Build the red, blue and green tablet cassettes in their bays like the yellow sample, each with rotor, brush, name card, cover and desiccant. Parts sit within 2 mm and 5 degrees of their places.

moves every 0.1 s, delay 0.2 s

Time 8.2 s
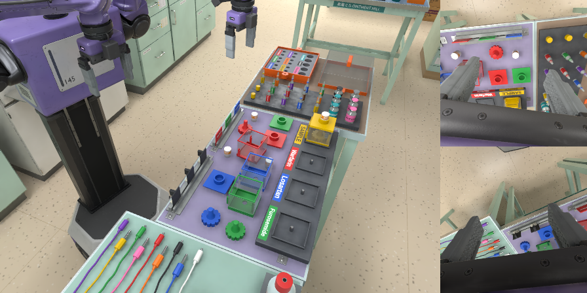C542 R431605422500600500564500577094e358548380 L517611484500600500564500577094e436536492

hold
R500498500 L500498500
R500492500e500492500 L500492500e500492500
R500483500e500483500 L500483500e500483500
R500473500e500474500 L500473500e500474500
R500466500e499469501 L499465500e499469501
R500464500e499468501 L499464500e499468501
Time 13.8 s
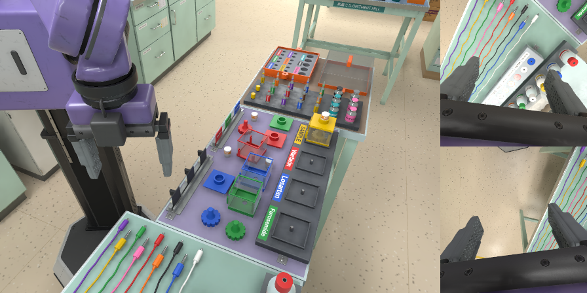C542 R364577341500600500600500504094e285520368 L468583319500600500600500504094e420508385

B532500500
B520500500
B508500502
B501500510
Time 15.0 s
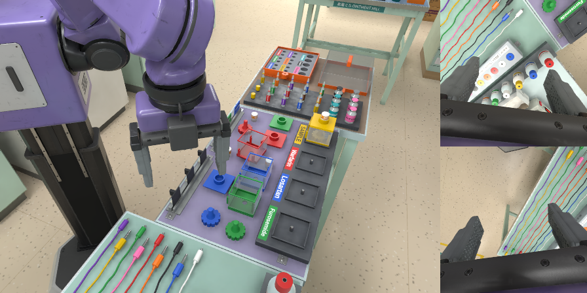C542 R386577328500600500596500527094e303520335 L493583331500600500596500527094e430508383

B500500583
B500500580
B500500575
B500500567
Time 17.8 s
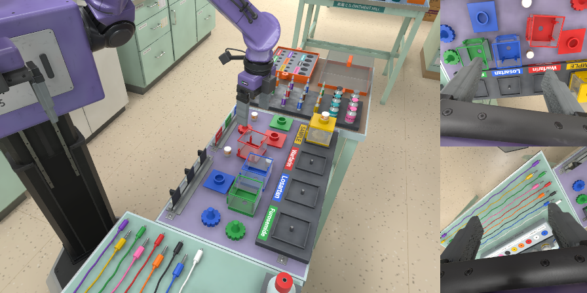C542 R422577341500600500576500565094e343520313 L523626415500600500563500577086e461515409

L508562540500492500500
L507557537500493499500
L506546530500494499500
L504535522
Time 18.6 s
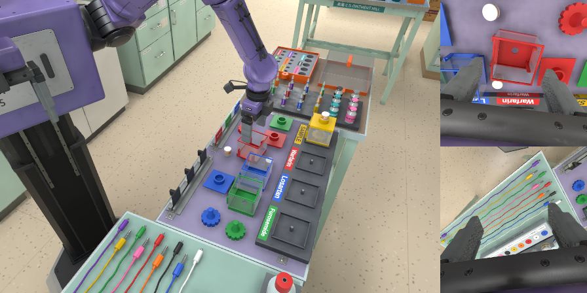C542 R422577341500600500576500565094e343520313 L527654432500600500554501584086e484528418

hold
hold
L500506500501499500500
L500513500
L499521500
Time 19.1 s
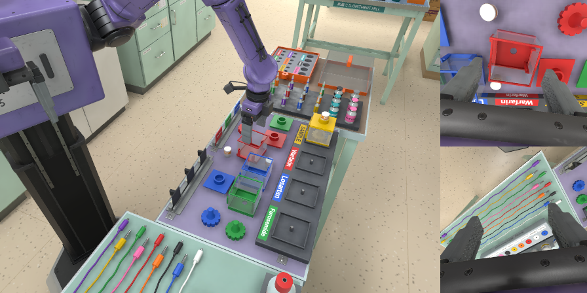C542 R422577341500600500576500565094e343520313 L527654433500600500554500584086e484529418

L500525500
L500524500
L500519500
L499512500
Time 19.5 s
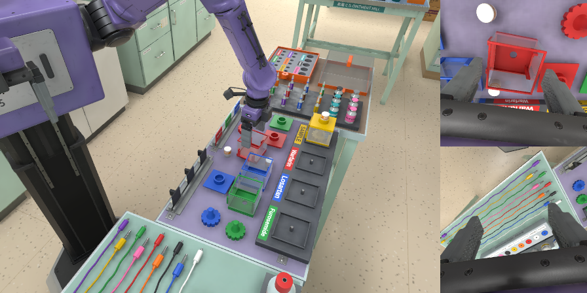C542 R422577341500600500576500565094e343520313 L527661433500600501553500584086e488533418

L500506500500500500460
L500502500500500500460
L500501500500500500460
hold
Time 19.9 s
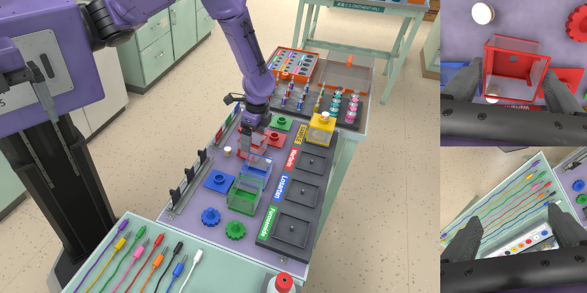C542 R422577341500600500576500565094e343520313 L527664433500600501553500585086e489535418

hold
hold
L500500500500500500460
L500499500500500500490
L500498500500500500490
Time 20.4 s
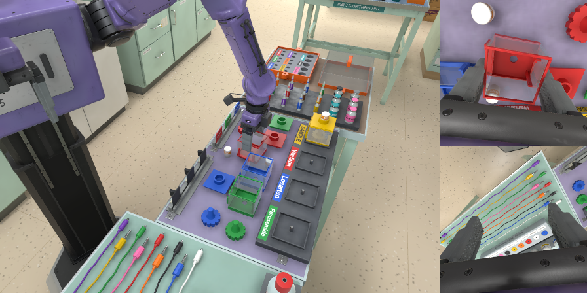C542 R422577341500600500576500565094e343520313 L527664433500600501553500585073e489535419

L500492500500500500490
L501484499
L507471497e485484491
L513461494500501500500e481482488
L520461492500505500500e484486488
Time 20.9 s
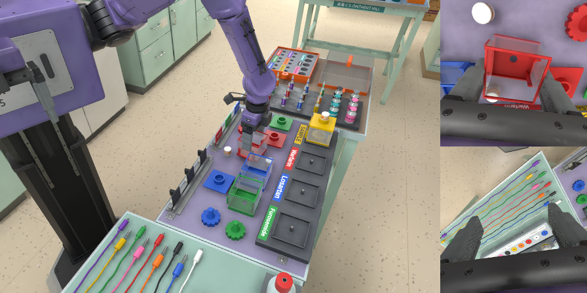C542 R422577341500600500576500565094e343520313 L527662433500600501553500585073e488533418

L524468491501511500500
L526478490501522499500
L528486491502532499500
L531492489502540499500
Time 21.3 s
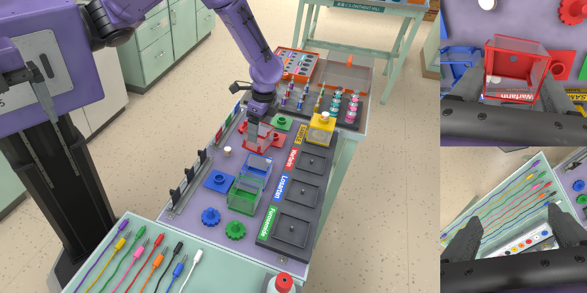C542 R422577341500600500576500565094e343520313 L533651430500600501558499581073e484530415

L535495488502544499500
L541498485502546498500
L546500483502546498500e516520505
L549501482503546498500
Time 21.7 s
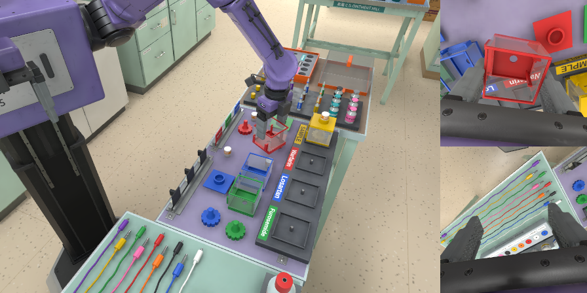C542 R422577341500600500576500565094e343520313 L542648427501600503585498553073e486532417

L549502482503546498500
L544502484503547498500
L539502486502546498500
L535503487502541498500
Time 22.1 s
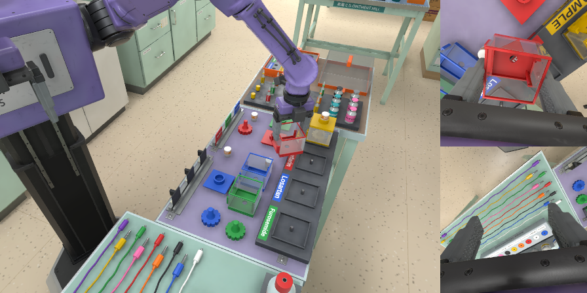C542 R422577341500600500576500565094e343520313 L556649422504600504600496508073e492539418

L533504488501533498500
L528507489501522499500
L523509491
L515508494
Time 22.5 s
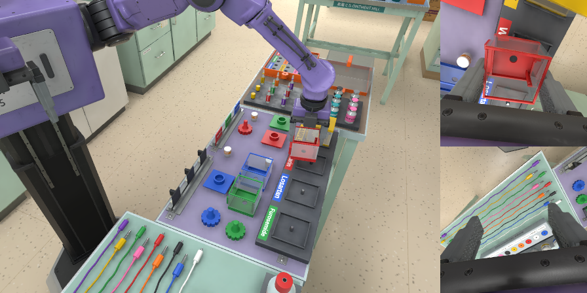C542 R422577341500600500576500565094e343520313 L567650418507600504594495467073e496546421

hold
hold
L500500500
hold
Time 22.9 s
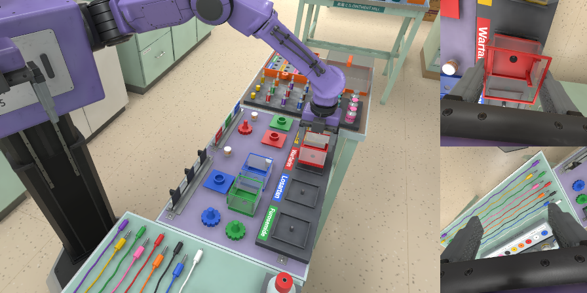C542 R422577341500600500576500565094e343520313 L571652416507600504592495460073e498551422

hold
L500503500
L500507501500501499500
L499509501
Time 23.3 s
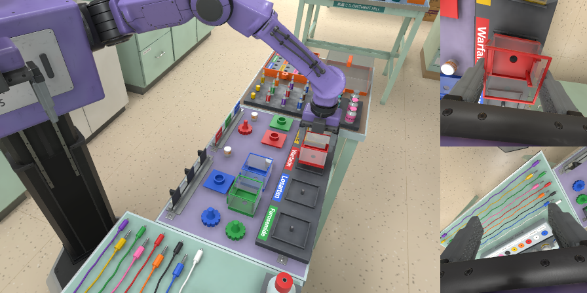C542 R422577341500600500576500565094e343520313 L571652416508600504592494460073e498551422

L499510501
L500508500
L500507500
L499505499
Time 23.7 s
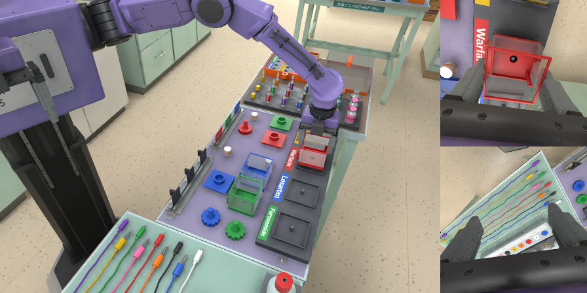C542 R422577341500600500576500565094e343520313 L571655416508600503591494459073e498552422

L498505499
L498504499
L499504499
L501504500499500503500
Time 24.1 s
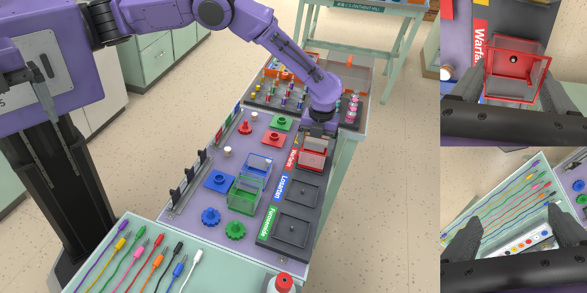C542 R422577341500600500576500565094e343520313 L571657416508600503591494459073e498553421

L502506501497500506500
L503507502496499507500
L504506503496500507500
hold
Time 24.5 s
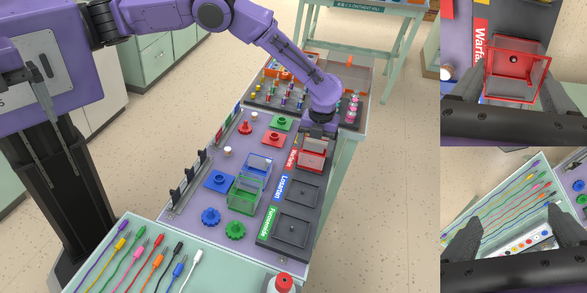C542 R421577341500600500576500565094e343520313 L571658416505600503591496459073e500557423

L501501501499500502500
hold
L500501500
hold
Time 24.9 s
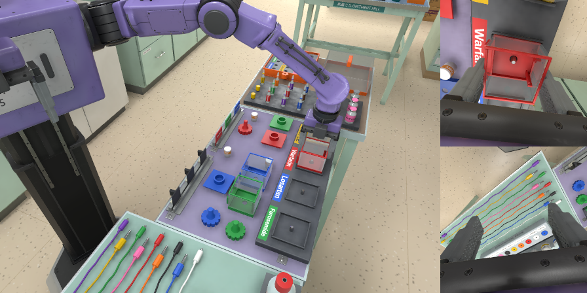C542 R422577341500600500576500565094e343520313 L572659416500600500591500460073e501560425

hold
L500501500500500500510
hold
hold
